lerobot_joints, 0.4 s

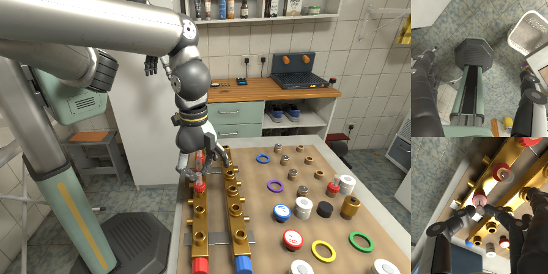R joints 56 142 -66 129 -73 21 90, 129 -580 136, 0 0 -100, 100 -8 0, 10, tips 0 -15 144, 23 77 145, 0 13 146, -23 78 145. L joints 136 5 -106 106 -65 41 -77, 408 -47 239, 0 0 -100, 0 -100 0, 126, tips 0 76 145, 23 -74 147, 0 -74 147, -23 -74 147. Torso joints 737. Base. Camera -132 -881 482, 60 61 -52, 70 -71 -4
{"right_j1.pos": 55.7, "right_j2.pos": 141.8, "right_j3.pos": -66.2, "right_j4.pos": 128.8, "right_j5.pos": -73.4, "right_j6.pos": 20.8, "right_j7.pos": 90.3, "right_grip.pos": 8, "right_thumb_x.pos": 0.0, "right_thumb_y.pos": -14.7, "right_thumb_z.pos": 144.3, "right_index_x.pos": 23.0, "right_index_y.pos": 77.4, "right_index_z.pos": 145.0, "right_middle_x.pos": 0.0, "right_middle_y.pos": 13.2, "right_middle_z.pos": 146.5, "right_ring_x.pos": -23.0, "right_ring_y.pos": 78.1, "right_ring_z.pos": 144.8, "left_j1.pos": 136.3, "left_j2.pos": 5.2, "left_j3.pos": -105.7, "left_j4.pos": 105.8, "left_j5.pos": -65.4, "left_j6.pos": 41.3, "left_j7.pos": -76.7, "left_grip.pos": 100, "left_thumb_x.pos": 0.0, "left_thumb_y.pos": 75.7, "left_thumb_z.pos": 144.9, "left_index_x.pos": 23.0, "left_index_y.pos": -74.1, "left_index_z.pos": 146.5, "left_middle_x.pos": 0.0, "left_middle_y.pos": -74.1, "left_middle_z.pos": 146.5, "left_ring_x.pos": -23.0, "left_ring_y.pos": -74.1, "left_ring_z.pos": 146.5, "t1.pos": 737.2, "forward.pos": 0.0, "left.pos": 0.0, "turn_left.pos": 0.0}

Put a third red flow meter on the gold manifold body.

{"right_j1.pos": 56.3, "right_j2.pos": 141.5, "right_j3.pos": -66.5, "right_j4.pos": 128.2, "right_j5.pos": -74.1, "right_j6.pos": 20.7, "right_j7.pos": 141.1, "right_grip.pos": 0, "right_thumb_x.pos": 0.0, "right_thumb_y.pos": -5.2, "right_thumb_z.pos": 140.5, "right_index_x.pos": 23.0, "right_index_y.pos": 77.5, "right_index_z.pos": 144.9, "right_middle_x.pos": 0.0, "right_middle_y.pos": -5.8, "right_middle_z.pos": 138.5, "right_ring_x.pos": -23.0, "right_ring_y.pos": 77.8, "right_ring_z.pos": 145.0, "left_j1.pos": 136.3, "left_j2.pos": 5.2, "left_j3.pos": -105.6, "left_j4.pos": 105.8, "left_j5.pos": -65.4, "left_j6.pos": 41.3, "left_j7.pos": -76.6, "left_grip.pos": 100, "left_thumb_x.pos": 0.0, "left_thumb_y.pos": 75.8, "left_thumb_z.pos": 144.9, "left_index_x.pos": 23.0, "left_index_y.pos": -74.1, "left_index_z.pos": 146.5, "left_middle_x.pos": 0.0, "left_middle_y.pos": -74.1, "left_middle_z.pos": 146.5, "left_ring_x.pos": -23.0, "left_ring_y.pos": -74.1, "left_ring_z.pos": 146.5, "t1.pos": 737.3, "forward.pos": 0.0, "left.pos": -0.2, "turn_left.pos": 0.0}
